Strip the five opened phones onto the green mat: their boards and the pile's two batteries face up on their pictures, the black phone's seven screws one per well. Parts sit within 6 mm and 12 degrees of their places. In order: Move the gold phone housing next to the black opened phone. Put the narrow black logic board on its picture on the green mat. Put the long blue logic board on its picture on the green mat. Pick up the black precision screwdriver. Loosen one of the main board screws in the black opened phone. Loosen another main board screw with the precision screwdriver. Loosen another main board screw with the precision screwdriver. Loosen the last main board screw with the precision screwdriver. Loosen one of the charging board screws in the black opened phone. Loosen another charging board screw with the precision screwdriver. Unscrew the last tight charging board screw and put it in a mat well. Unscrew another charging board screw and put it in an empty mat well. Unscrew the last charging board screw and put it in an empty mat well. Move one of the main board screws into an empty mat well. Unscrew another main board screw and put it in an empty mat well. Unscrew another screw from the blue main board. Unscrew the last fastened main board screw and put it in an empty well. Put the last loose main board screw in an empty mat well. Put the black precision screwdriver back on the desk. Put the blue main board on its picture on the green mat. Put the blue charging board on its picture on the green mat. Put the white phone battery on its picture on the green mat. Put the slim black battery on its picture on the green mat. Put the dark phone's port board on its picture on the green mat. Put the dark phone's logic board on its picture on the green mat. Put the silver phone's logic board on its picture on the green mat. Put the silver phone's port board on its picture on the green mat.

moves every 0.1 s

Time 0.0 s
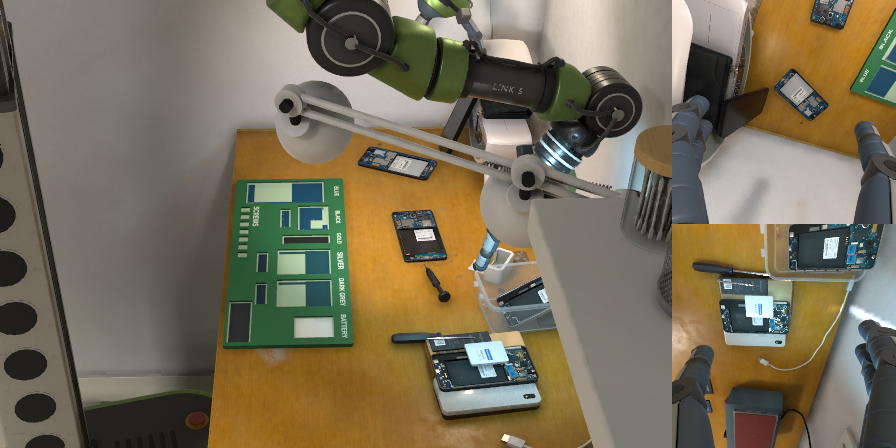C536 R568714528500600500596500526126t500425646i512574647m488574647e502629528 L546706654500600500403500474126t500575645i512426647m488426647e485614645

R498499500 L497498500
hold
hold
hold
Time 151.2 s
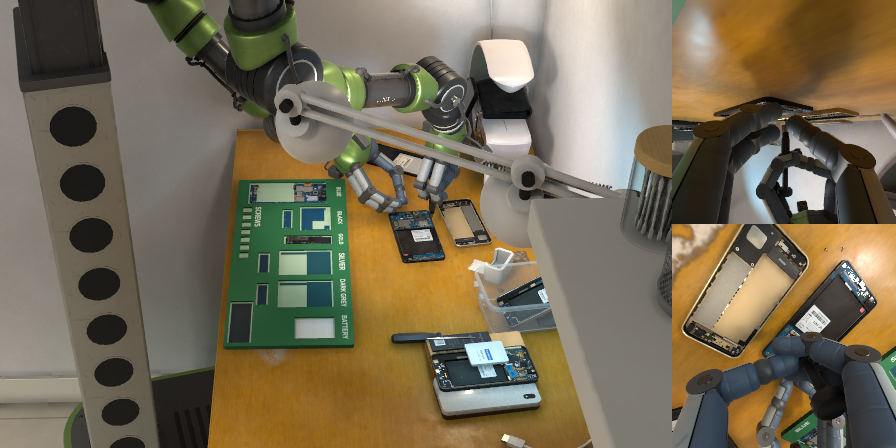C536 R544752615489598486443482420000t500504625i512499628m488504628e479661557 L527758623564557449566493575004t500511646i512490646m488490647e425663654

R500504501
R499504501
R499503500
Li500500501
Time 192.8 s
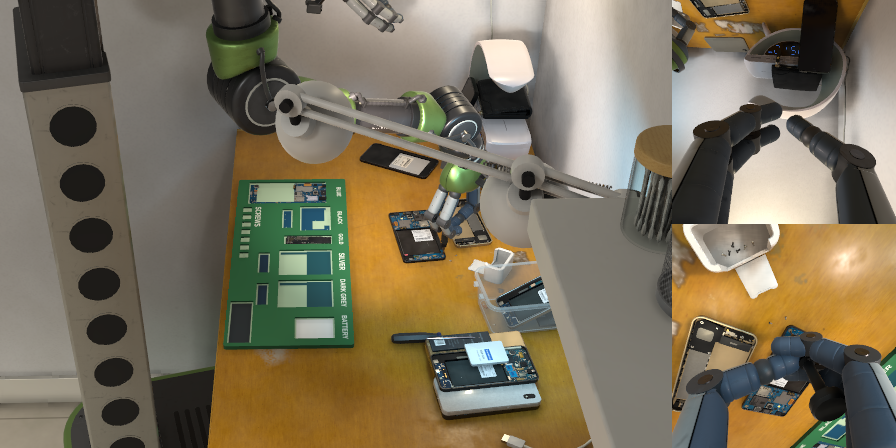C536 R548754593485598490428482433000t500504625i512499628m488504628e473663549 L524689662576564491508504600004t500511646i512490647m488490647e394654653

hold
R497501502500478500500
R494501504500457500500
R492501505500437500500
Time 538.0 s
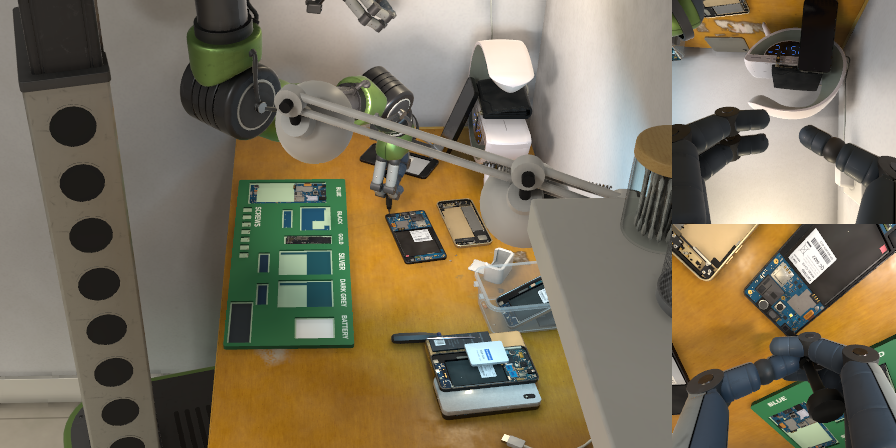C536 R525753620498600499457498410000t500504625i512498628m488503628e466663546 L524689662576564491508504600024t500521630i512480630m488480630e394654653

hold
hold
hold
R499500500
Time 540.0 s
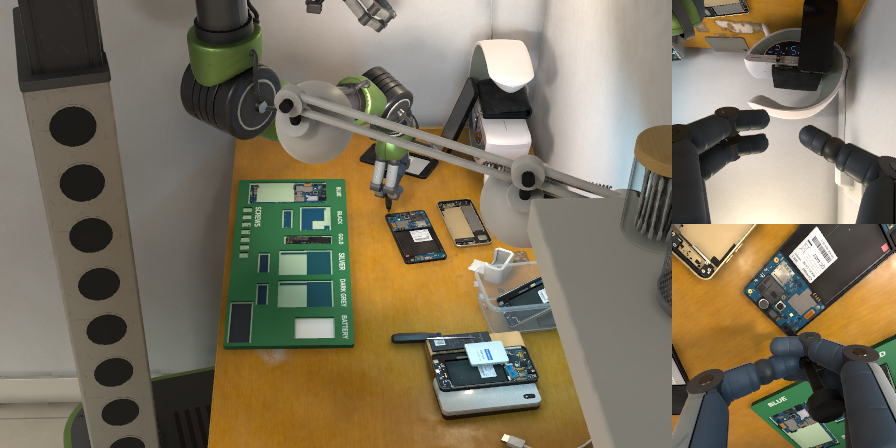C536 R525753621498600499457498410000t500504625i512498628m488503628e466663546 L524689662576564491508504600024t500521630i512480630m488480630e394654653

R501496500
hold
R500498499
hold
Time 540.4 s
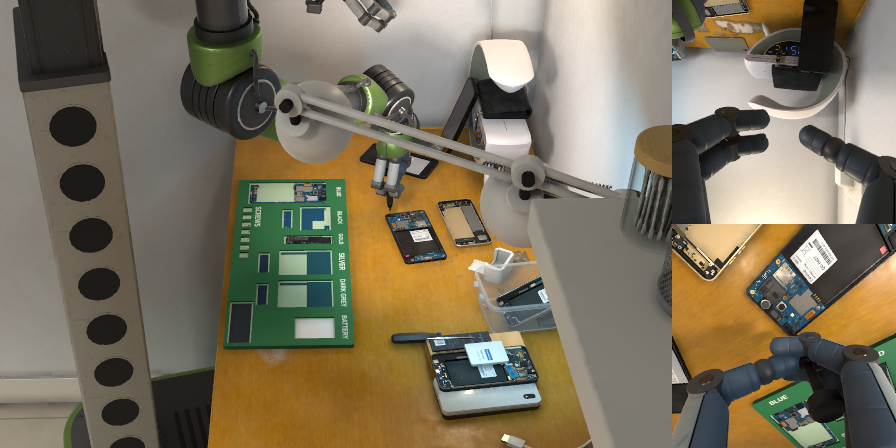C536 R526752621498600499457498410000t500504625i512498628m488503628e466663546 L524689662576564491508504600024t500521630i512480630m488480630e394654653

hold
hold
R498500498
R497499497
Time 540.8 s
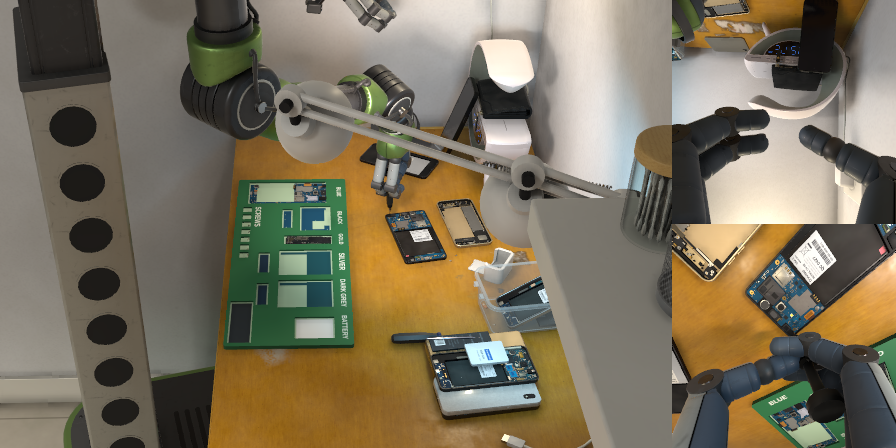C536 R526752620498600499457498410000t500504625i512498628m488503628e466663546 L524689662576564491508504600024t500521630i512480630m488480630e394654653

hold
R498500498
hold
hold
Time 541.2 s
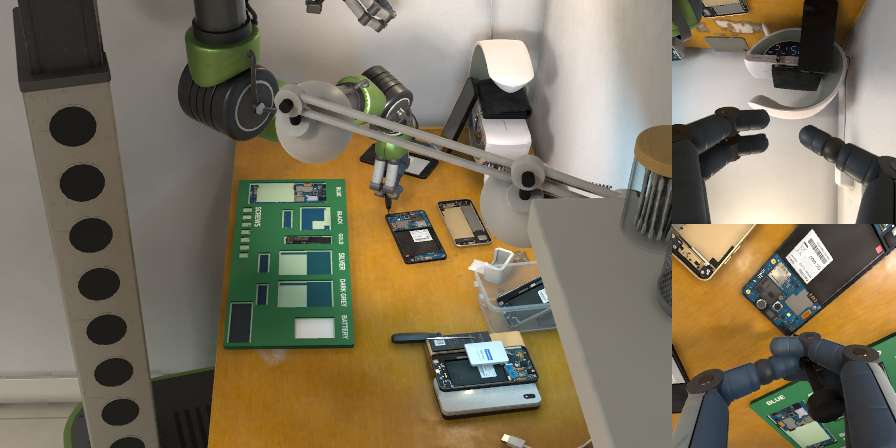C536 R525752620498600499457498410000t500504625i512498628m488503628e465663545 L524689662576564491508504600024t500521630i512480630m488480630e394654653

hold
R500500500
hold
R500501500
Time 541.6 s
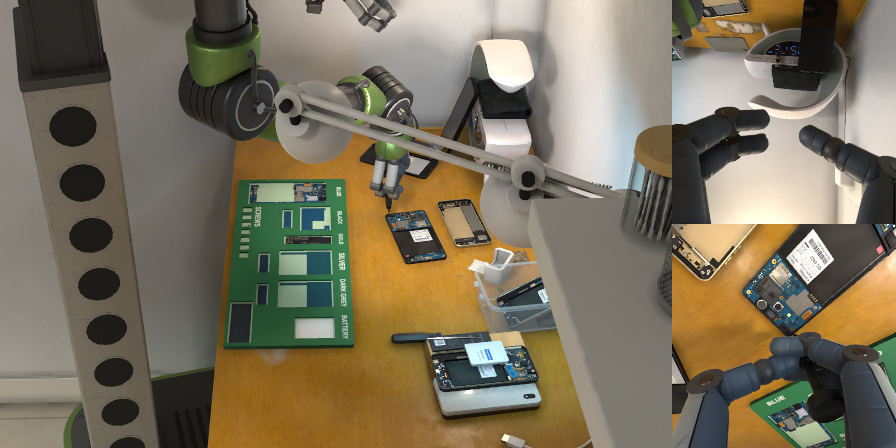C536 R525752620498600499457498410000t500504625i512498628m488503628e465663545 L524689662576564491508504600024t500521630i512480630m488480630e394654653

R500502500
R500502500
hold
hold
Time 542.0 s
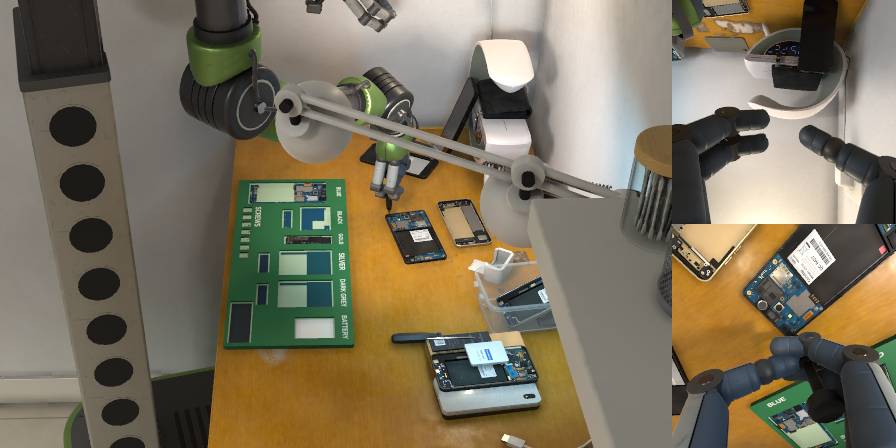C536 R525753620498600499457498410000t500504625i512498628m488503628e466663546 L524689662576564491508504600024t500521630i512480630m488480630e394654653

R498501500500483500500
R496501501500466500500
R496500502500451500500
R495500501500440500500
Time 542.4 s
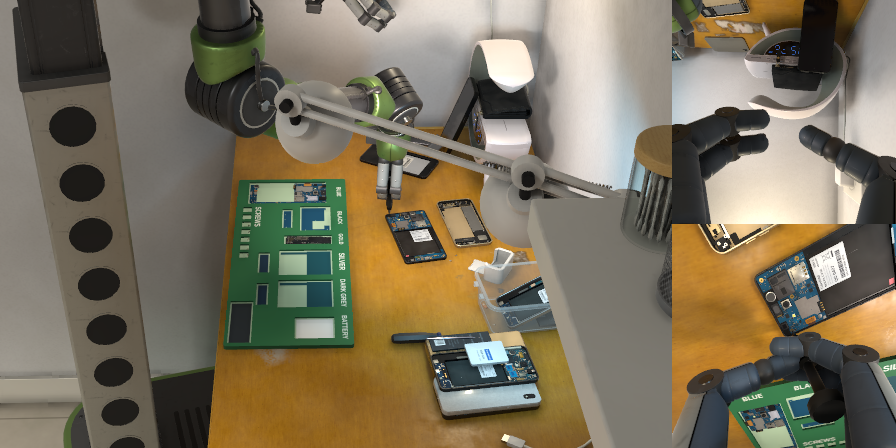C536 R524753620499600497493497400000t500504625i512498628m488503628e467663547 L524689662577564491508504600024t500521630i512480630m488480630e394654653

R494500500501431501500
R494500498501425501500
R494500497501424501500
R494500495500423501500
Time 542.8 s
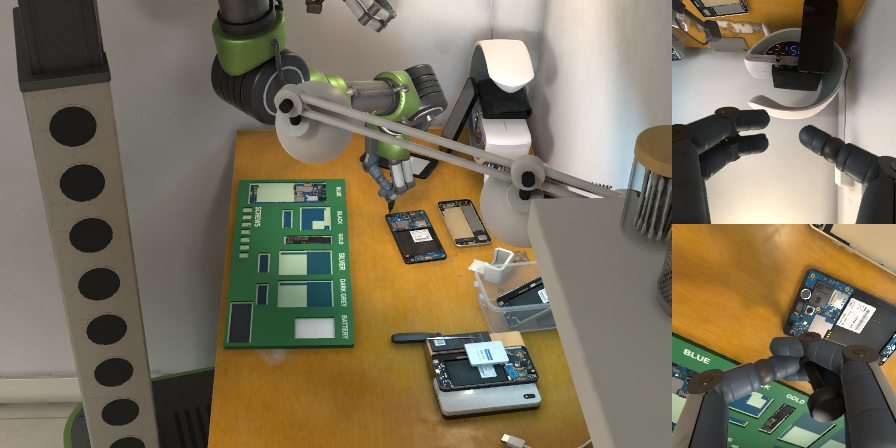C536 R523753620501600498571497429000t500504625i512498628m488503628e475662554 L524689662576564491508504600024t500521630i512480630m488480630e394654653

R495500494500423501500
R497500493499423501500
R499500492499424501500
R501500492499424501500
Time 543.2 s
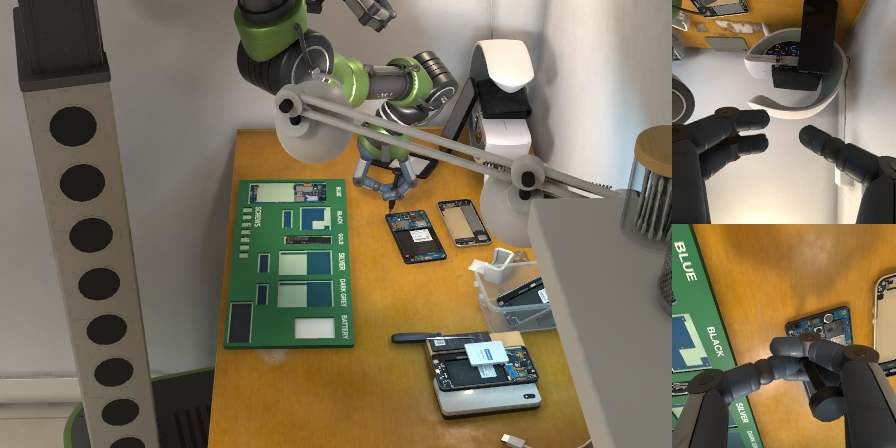C536 R522753618503600500599497511000t500504625i512498628m488503628e483659563 L524689662576564491508504600024t500521630i512480630m488480630e394654653

R502500492499424501500
R503500493498423500500
R504500494498423500500
R505500495499423500500
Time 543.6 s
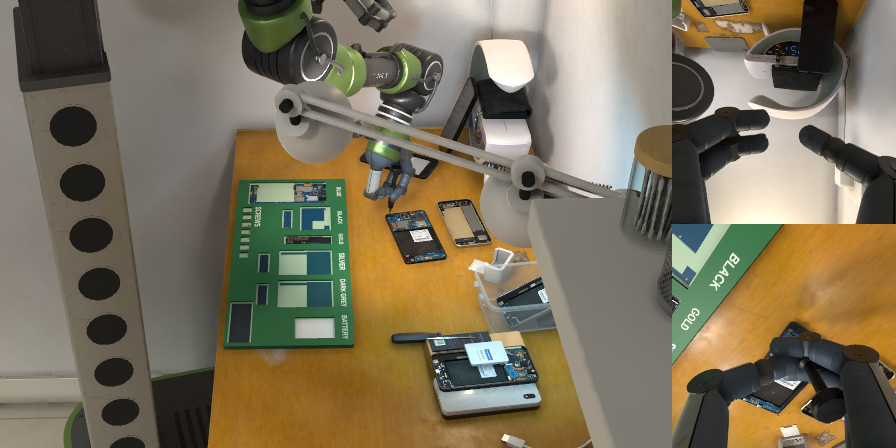C536 R523753616502600502554498584000t500504625i512498628m488503628e484658569 L524689662576564491508504600024t500521630i512480630m488480630e394654653

R506500497499423500500
R506500498499423499500
R506500500499423498500
R506500501500423498500
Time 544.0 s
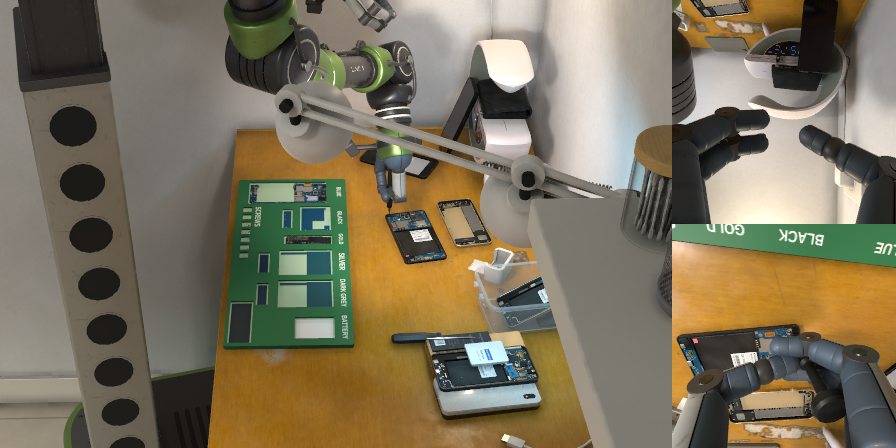C536 R525753616500600503468497595000t500504625i512498628m488503628e479660566 L524689662576564491508504600024t500521630i512480630m488480630e394654653

R506500502500423499500
R506500503500423499500
R504500505500423498500
R502500506501423498500
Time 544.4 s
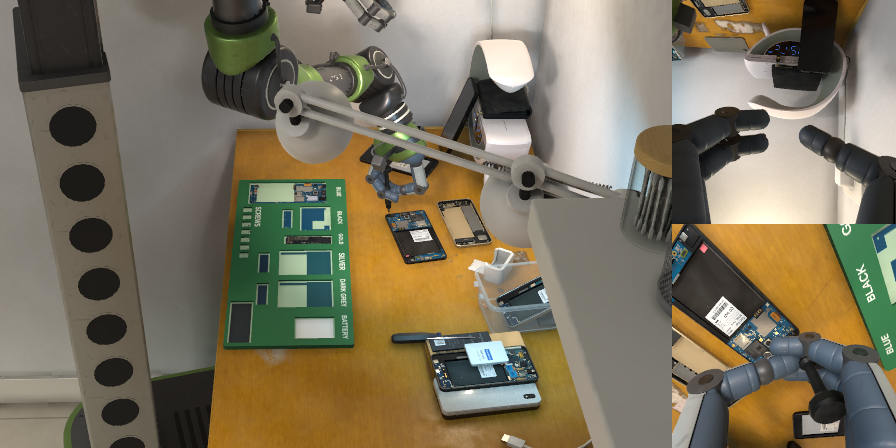C536 R527753617497600502406497534000t500504625i512498628m488503628e472662556 L524689662576564491508504600024t500521630i512480630m488480630e394654653

R500500506501425498500
R500500506501432498500
R500500505501440499500
R499500504502450499500
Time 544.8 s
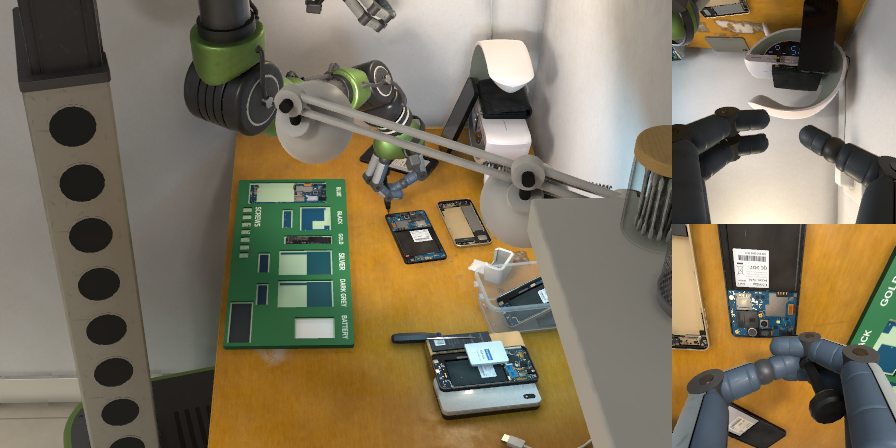C536 R526753619496600499409496459000t500504625i512498628m488503628e467663548 L524689662576564491508504600024t500521630i512480630m488480630e394654653

R499500502502466499500
hold
R500498500
R500497499
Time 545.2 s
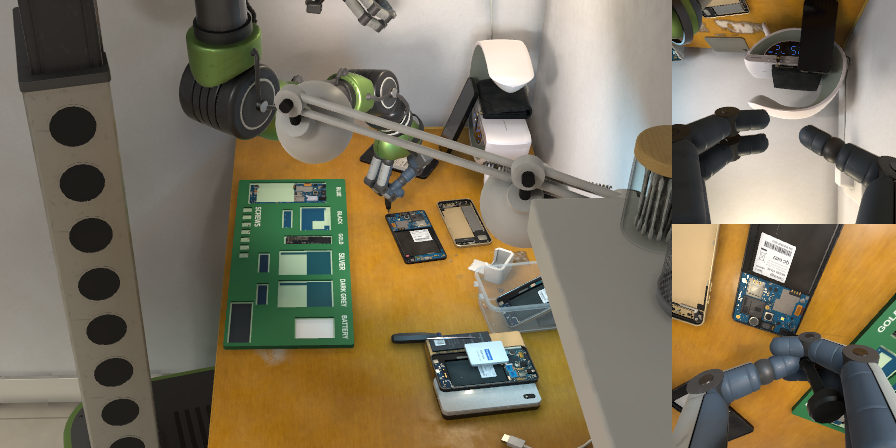C536 R526753619497600500420498440000t500504625i512498628m488503628e466663546 L524689662576564491508504600024t500521630i512480630m488480630e394654653

R500495499
R500495499
hold
hold
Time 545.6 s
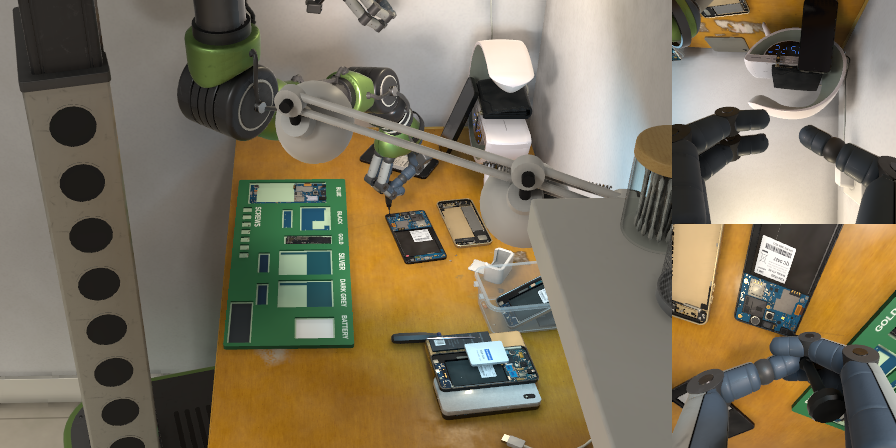C536 R526752619497600500420498440000t500504625i512498628m488503628e465663545 L524689662576564491508504600024t500521630i512480630m488480630e394654653

hold
R500499500500503500500
R500499499500516500500
R501499497500532500500
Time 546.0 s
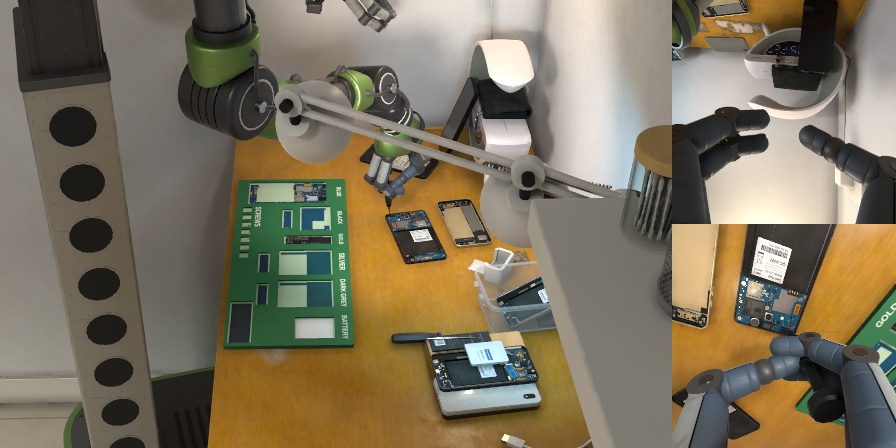C536 R527752619497600500415498447000t500504625i512498628m488503628e465663545 L524689662576564491508504600024t500521630i512480630m488480630e394654653

R501499496500546499500
R501499496500558499500
R501499496500567499500
R500499496500574499500
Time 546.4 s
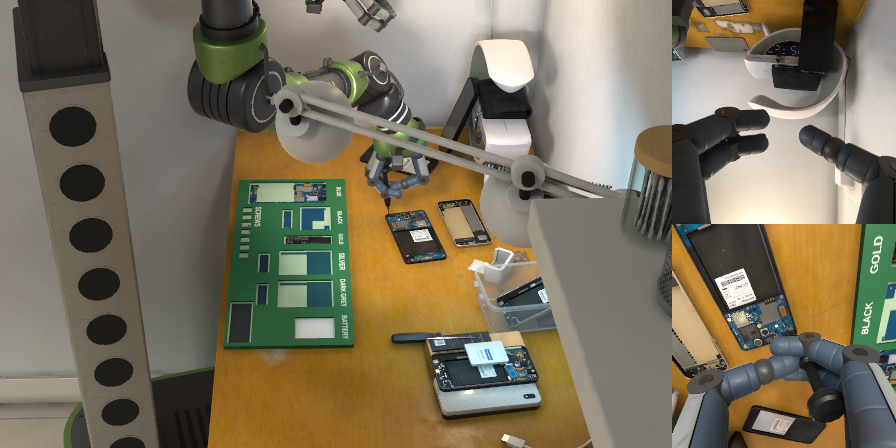C536 R527752617498600502401498512000t500504625i512498628m488503628e468663549 L524689662576564491508504600024t500521630i512480630m488480630e394654653

R499499495500576499500
R497499495499577500500
R496499496499576500500
R495499497499576501500
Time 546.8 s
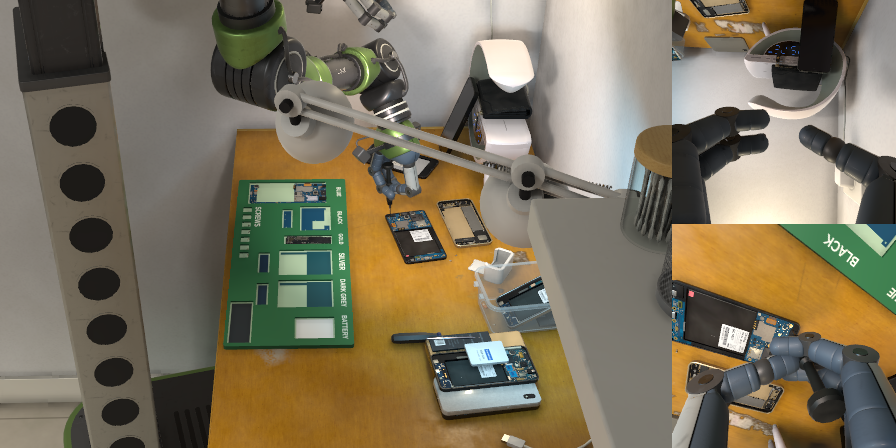C536 R526752616501600503447498585000t500504625i512498628m488503628e474661560 L524689662576564491508504600024t500521630i512480630m488480630e394654653

R494499497500576501500
R493499498500577501500
R493499500500577501500
R493499501500576501500
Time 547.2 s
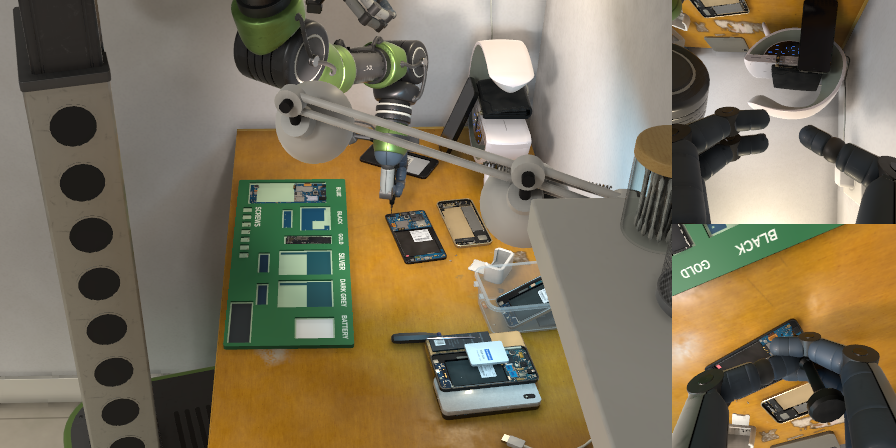C536 R524751616503600502534498594000t500504625i512498628m488503628e481659568 L524689662576564491508504600024t500521630i512480630m488480630e394654653

R494499502500576501500
R495499503500576501500
R496499504500576501500
R497499504501576501500
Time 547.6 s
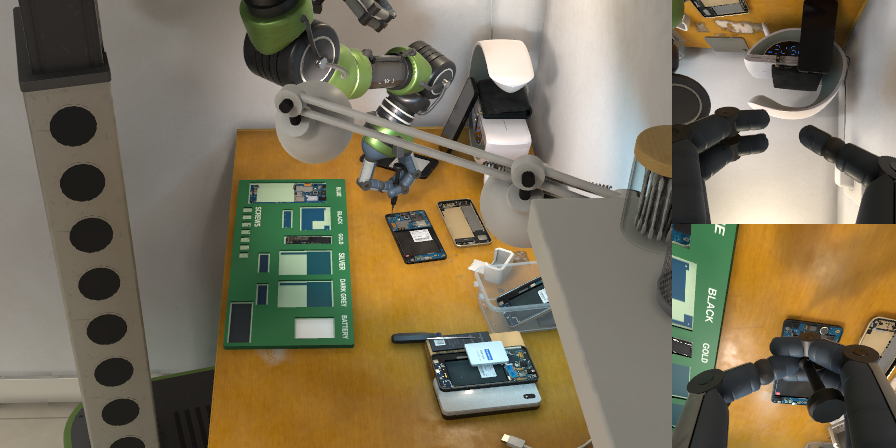C536 R523751617503600499594498533000t500504625i512498628m488503628e485658567 L524689662576564491508504600024t500521630i512480630m488480630e394654653

R498500504501577500500
R499499504501577500500
R500499504500577500500
R501499504501576500500
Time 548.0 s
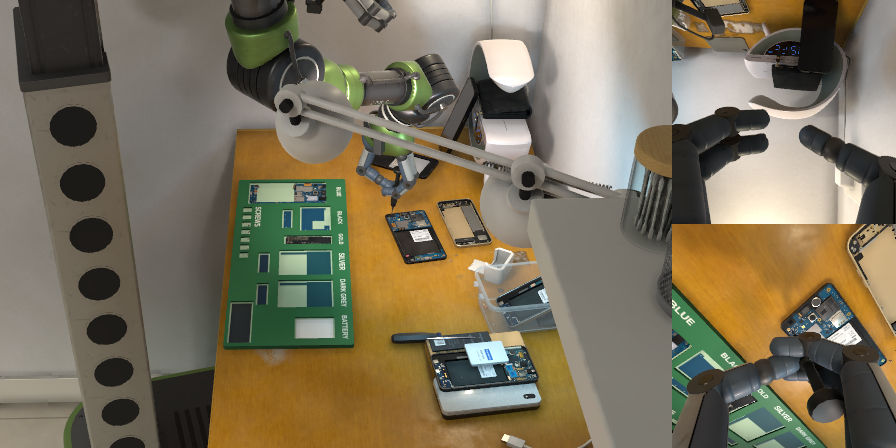C536 R523751619501600497585497447000t500504625i512498628m488503628e480661559 L524689662576564491508504600024t500521630i512480630m488480630e394654653

R503500504501576500500
R504500502501576500500
R505499501501575499500
R504499500501568499500
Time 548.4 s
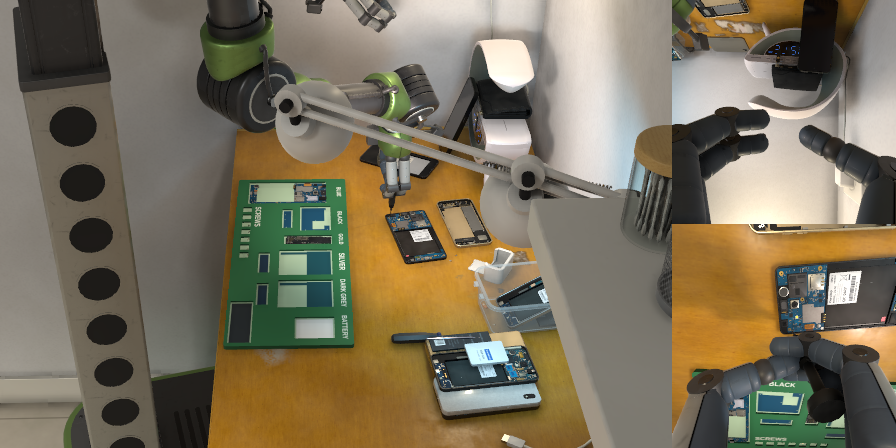C536 R524752620497600497512497401000t500504625i512498628m488503628e471663550 L524689662576564491508504600024t500521630i512480630m488480630e394654653

R504499500501561498500
R503499500501551498500
R502500500501534498500
R501501501501517499500
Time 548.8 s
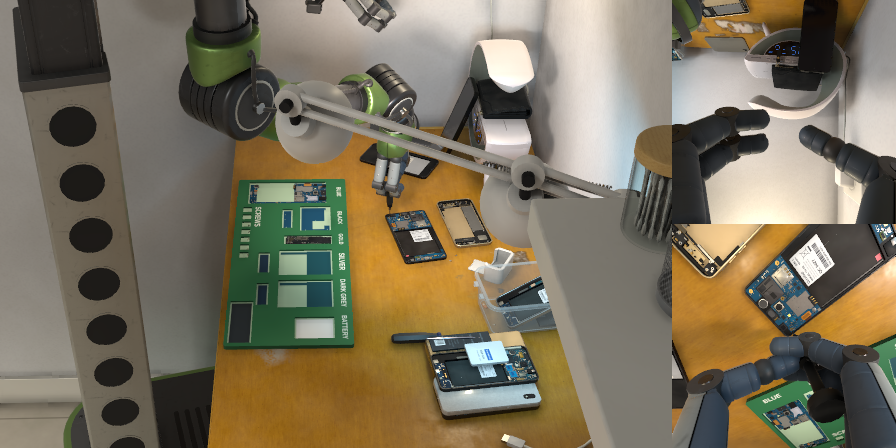C536 R526751620498600499459498409000t500504625i512498628m488503628e465663546 L524689662576564491508504600024t500521630i512480630m488480630e394654653

R500502500
hold
hold
hold
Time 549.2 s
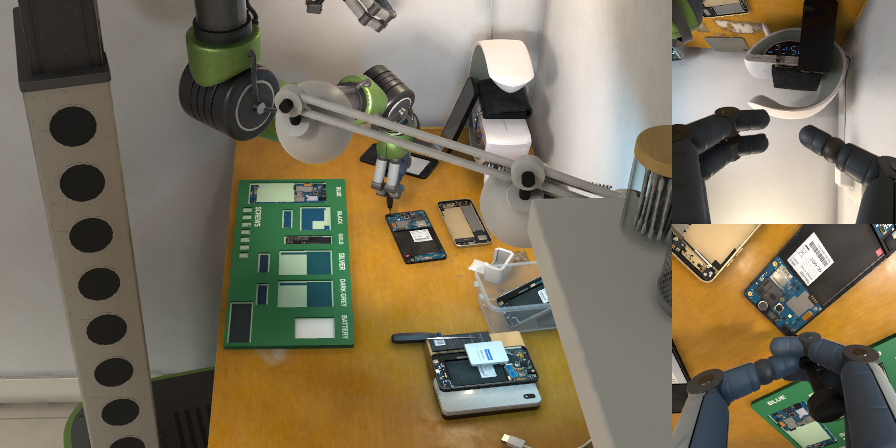C536 R526752620498600499457498410000t500504625i512498628m488503628e465663545 L524689662576564491508504600024t500521630i512480630m488480630e394654653

R498500499
R497500498
R497500498
hold
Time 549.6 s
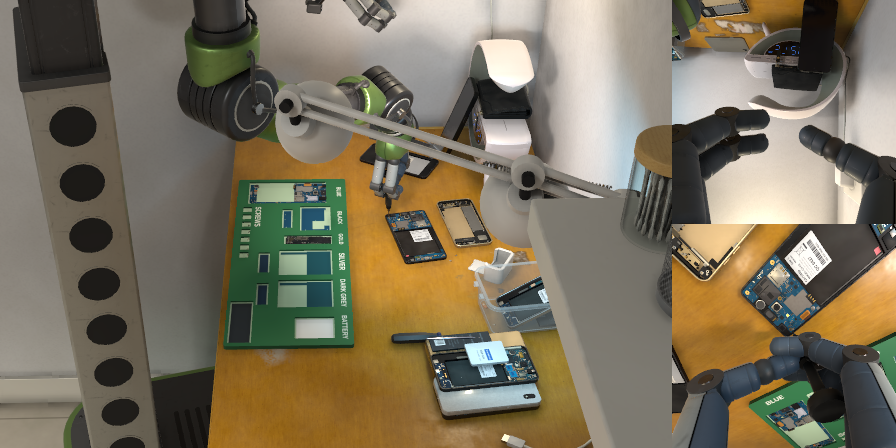C536 R525752620498600499457498410000t500504625i512498628m488503628e465663545 L524689662576564491508504600024t500521630i512480630m488480630e394654653

hold
hold
R499500501
R499501501
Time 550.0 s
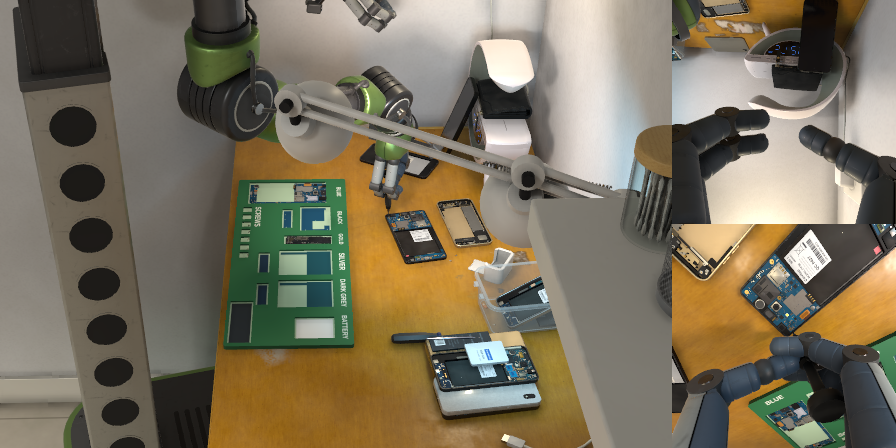C536 R525752620498600499457498410000t500504625i512498628m488503628e465663545 L524689662576564491508504600024t500521630i512480630m488480630e394654653

R499502501
R499503500
hold
hold
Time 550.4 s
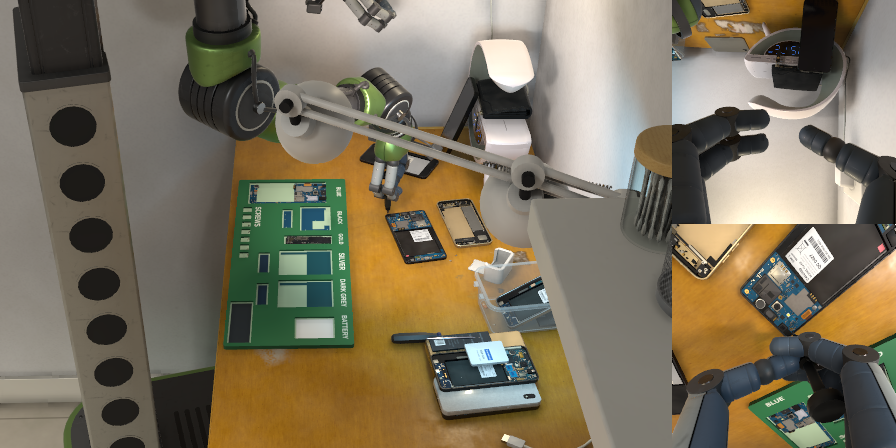C536 R525753620498600499457498410000t500504625i512498628m488503628e465663545 L524689662576564491508504600024t500521630i512480630m488480630e394654653

hold
R500500500
hold
hold
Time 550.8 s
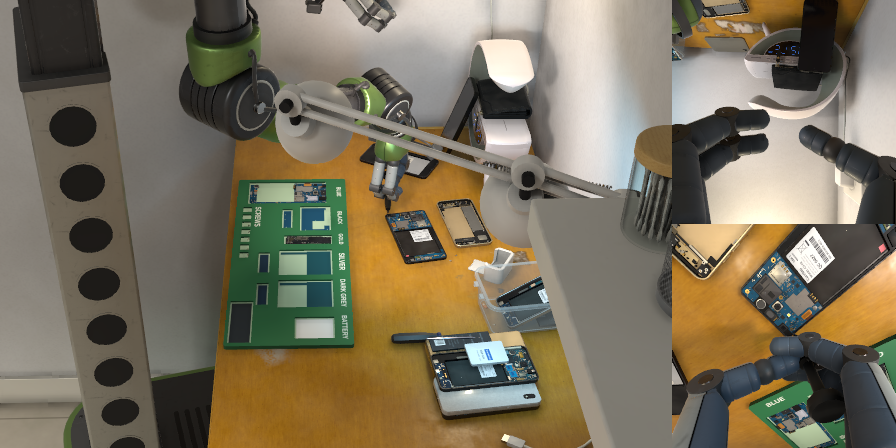C536 R525753620498600499457498410000t500504625i512498628m488503628e465663546 L524689662576564491508504600024t500521630i512480630m488480630e394654653

hold
hold
R499501499
hold
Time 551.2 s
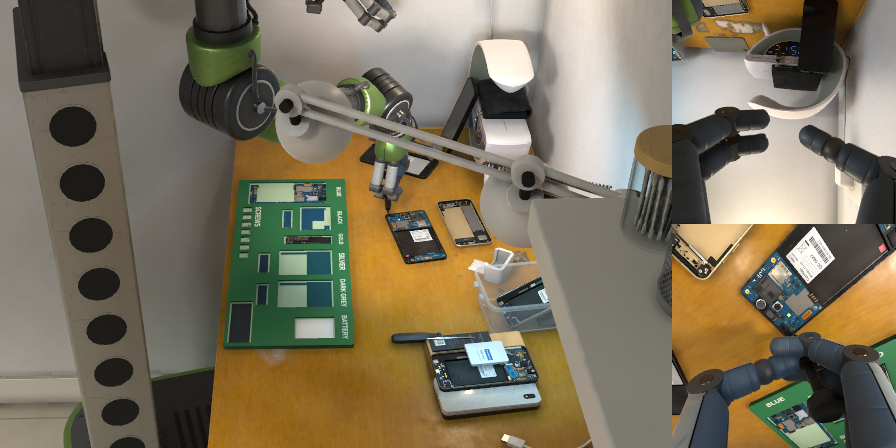C536 R525753620498600499457498410000t500504625i512498628m488503628e465663546 L524689662576564491508504600024t500521630i512480630m488480630e394654653

hold
hold
hold
hold
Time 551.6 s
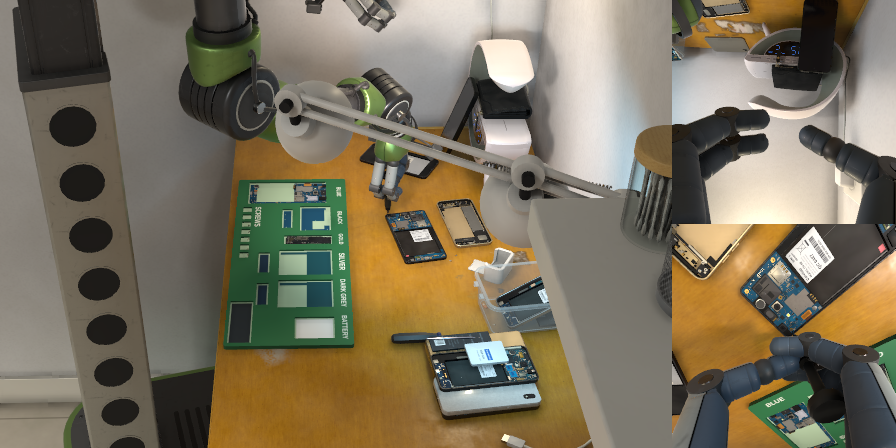C536 R525753620498600499457498410000t500504625i512498628m488503628e465663546 L524689662576564491508504600024t500521630i512480630m488480630e394654653

hold
hold
hold
hold
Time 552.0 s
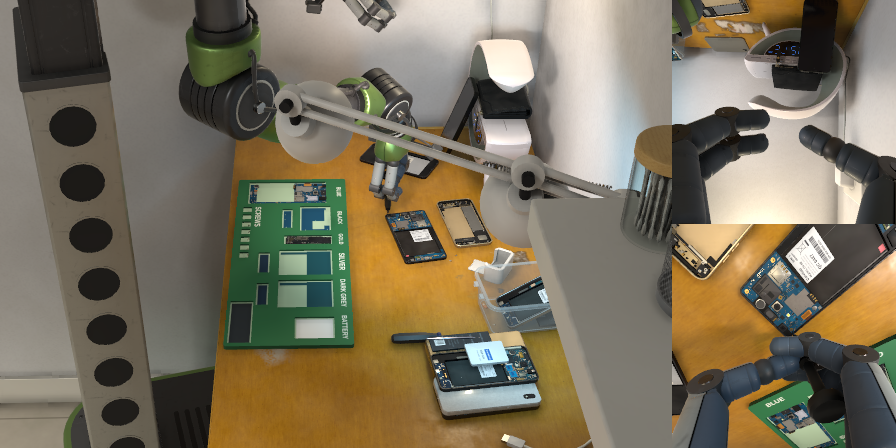C536 R525753620498600499457498410000t500504625i512498628m488503628e465663546 L524689662576564491508504600024t500521630i512480630m488480630e394654653

hold
R498501500500483500500
R496501501500466500500
R495500502500451500500
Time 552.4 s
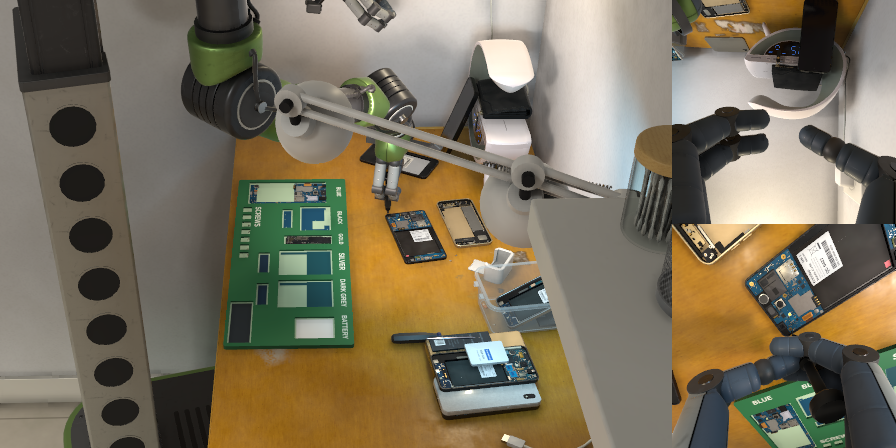C536 R524753620498600498478498403000t500504625i512498628m488503628e466663546 L524689662577564491508504600024t500521630i512480630m488480630e394654653

R494500502500440500500
R494500500501431500500
R493500498501426501500
R493500497501424501500
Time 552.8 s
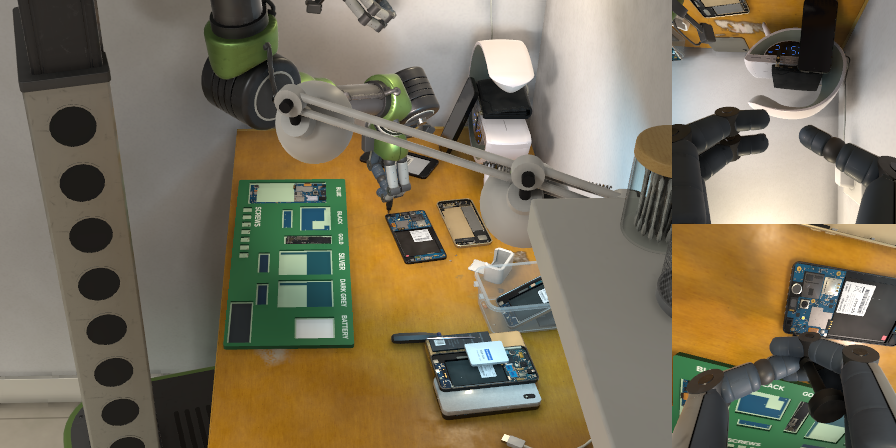C536 R522753620501600497553497415000t500504625i512498628m488503628e472663552 L524689662576564491508504600024t500521630i512480630m488480630e394654653

R494500495500423502500
R495500493500423501500
R497500492499423501500
R498500492499423501500
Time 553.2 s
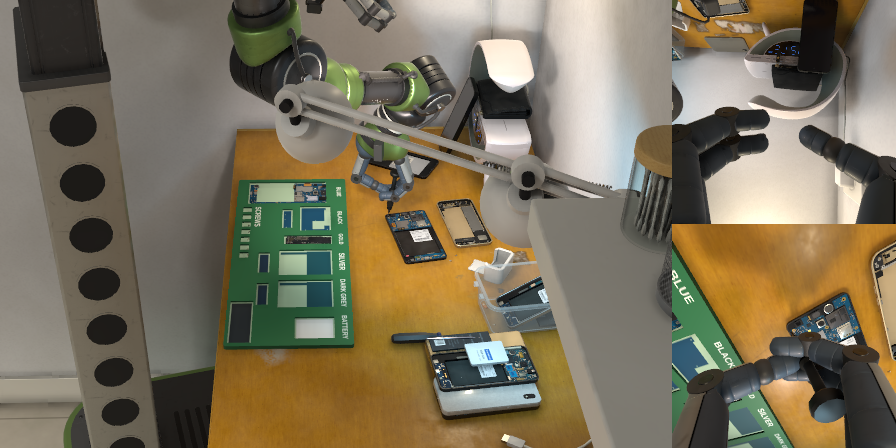C536 R521753618503600499599497489000t500504625i512498628m488503628e481660560 L524689662576564491508504600024t500521630i512480630m488480630e394654653

R500500492499423501500
R501500492499423501500
R503500492498423501500
R504500493498423500500
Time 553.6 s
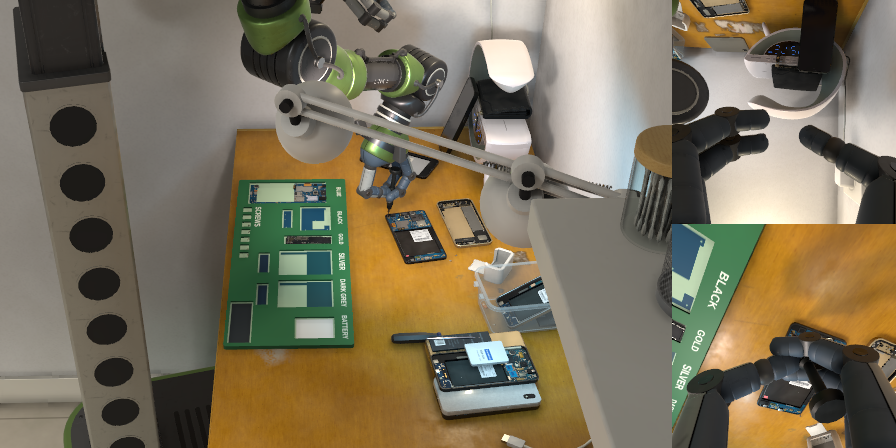C536 R522753616503600502571497571000t500504625i512498628m488503628e484658567 L524689662576564491508504600024t500521630i512480630m488480630e394654653

R506500494498424500500
R506500496499424500500
R507500497499423499500
R507500499499423499500
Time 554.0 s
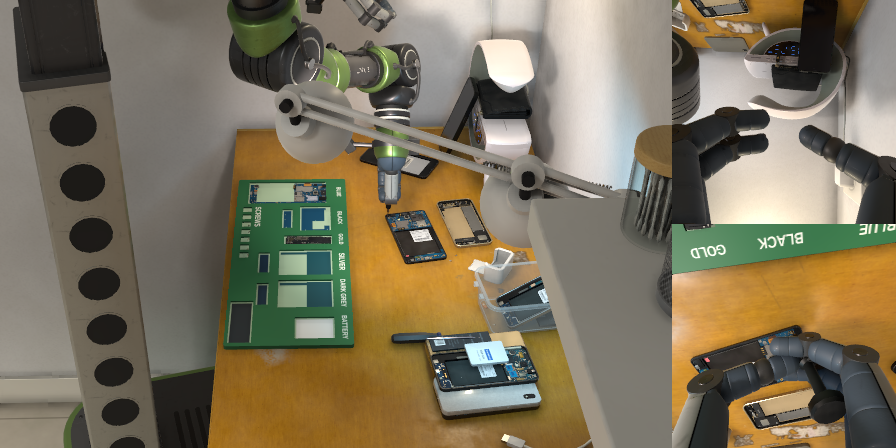C536 R524753615500600503490497599000t500504625i512498628m488503628e480659567 L524689662576564491508504600024t500521630i512480630m488480630e394654653

R507500501499423499500
R507500503499423499500
R506500504500423499500
R504500505500423498500
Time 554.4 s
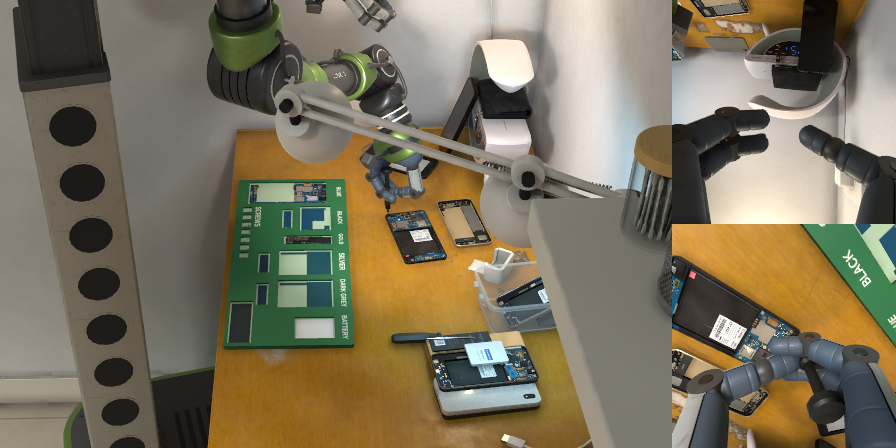C536 R526753616497600502416497555000t500504625i512498628m488503628e473662559 L524689662576564491508504600024t500521630i512480630m488480630e394654653

R502500506501423498500
R500500507501425499500
R500500506501432499500
R499500506501440499500
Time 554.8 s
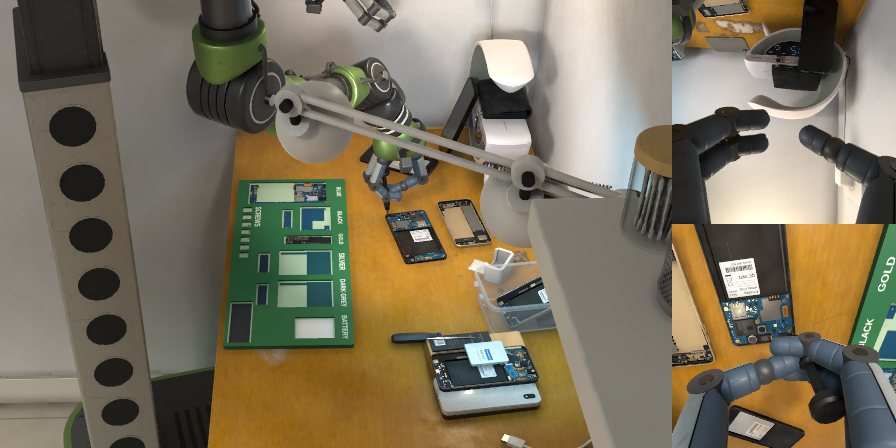C536 R526753618496600500404496473000t500504625i512498628m488503628e468663549 L524689662576564491508504600024t500521630i512480630m488480630e394654653

R499500504502449498500
R498500502502466498500
hold
R499498500
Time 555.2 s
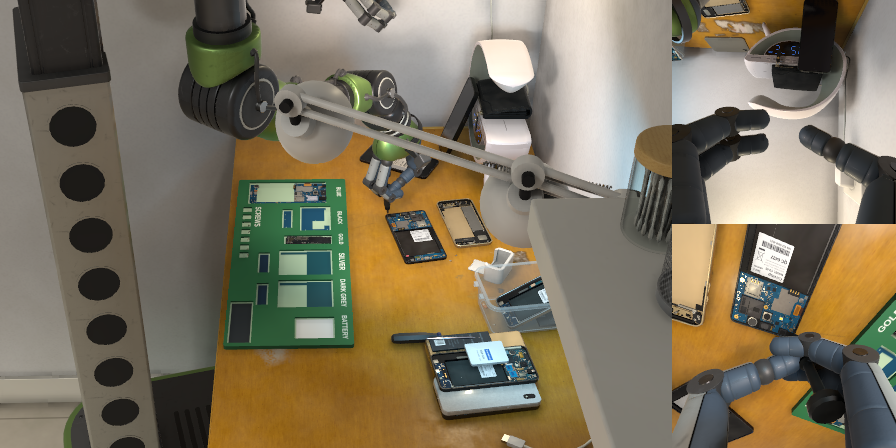C536 R526753619498600500420498440000t500504625i512498628m488503628e465663546 L524689662576564491508504600024t500521630i512480630m488480630e394654653

R499496499
R499494499
R499492500
hold
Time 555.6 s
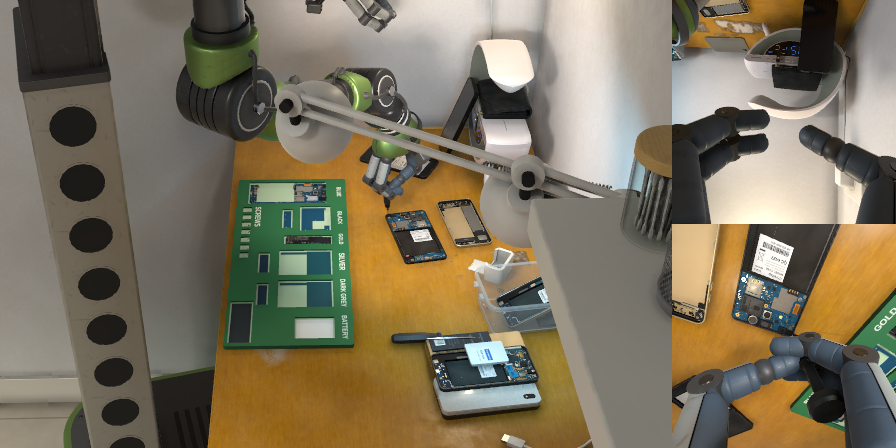C536 R526751619498600500420499440000t500504625i512498628m488503628e465663545 L524689662576564491508504600024t500521630i512480630m488480630e394654653

R500496500
hold
hold
hold
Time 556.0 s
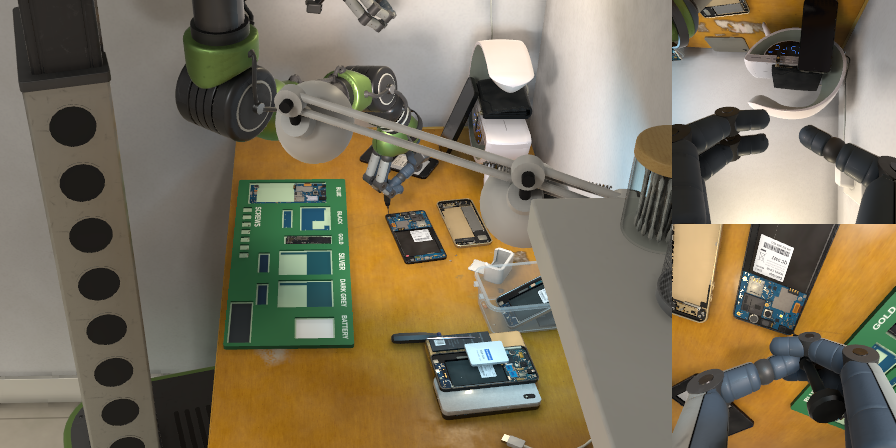C536 R526751619498600500420499440000t500504625i512498628m488503628e464663544 L524689662576564491508504600024t500521630i512480630m488480630e394654653

R500501498500516501500
R501502497500533501500
R501502496500548500500
R501501495500558499500
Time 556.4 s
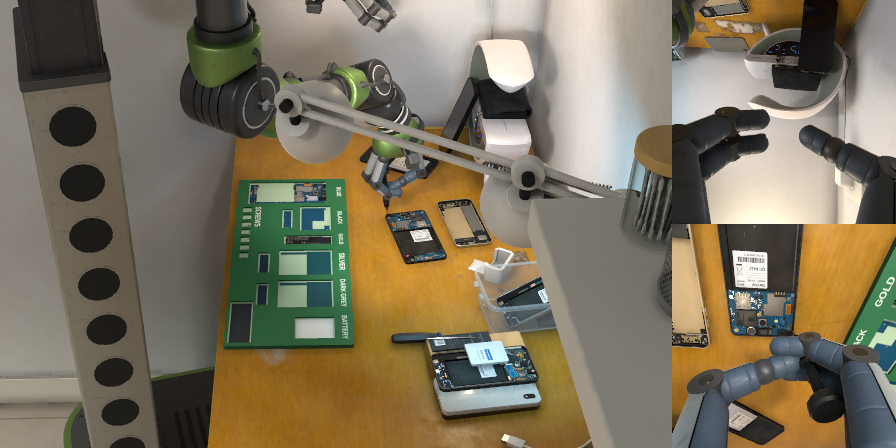C536 R526752618497600501404497473000t500504625i512498628m488503628e466663546 L524689662576564491508504600024t500521630i512480630m488480630e394654653

R501500495500567499500
R500499495500573499500
R499499495500576499500
R497499495499577500500
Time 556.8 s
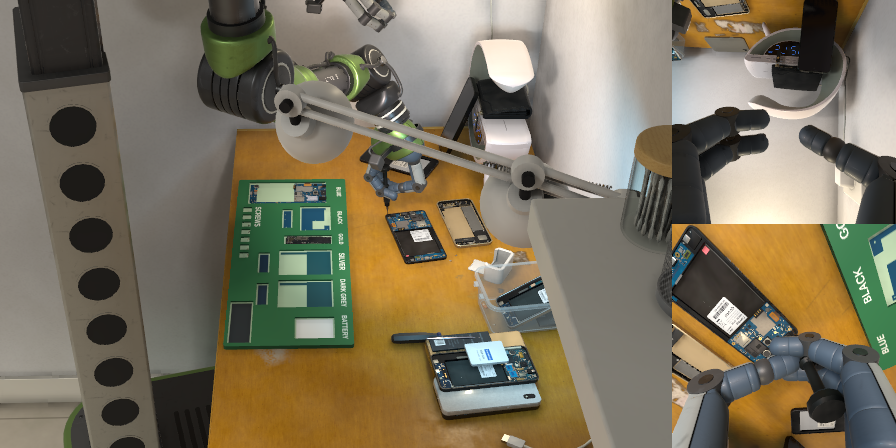C536 R526752616499600503416498554000t500504625i512498628m488503628e470662554 L524689662576564491508504600024t500521630i512480630m488480630e394654653

R495499495499577500500
R494499496499577501500
R493499497499576501500
R493499499500576501500
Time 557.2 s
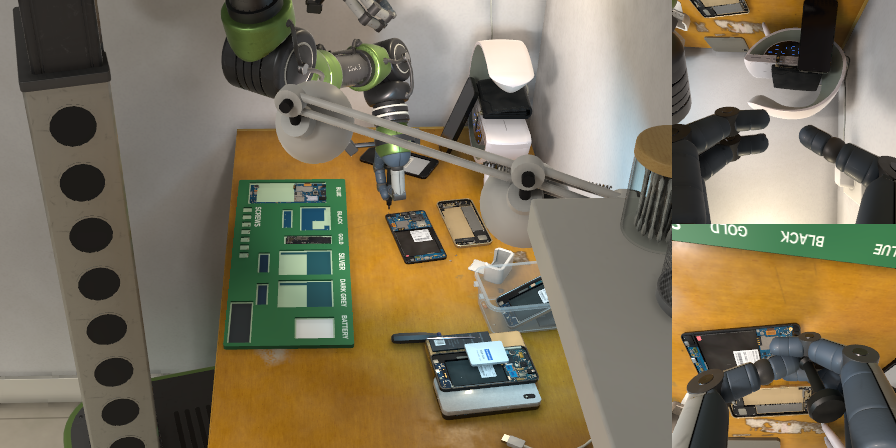C536 R524752615502600502489498599000t500504625i512498628m488503628e478660565 L524689662576564491508504600024t500521630i512480630m488480630e394654653

R492499500500576501500
R493499501500577501500
R493499502500576501500
R495499503500576501500
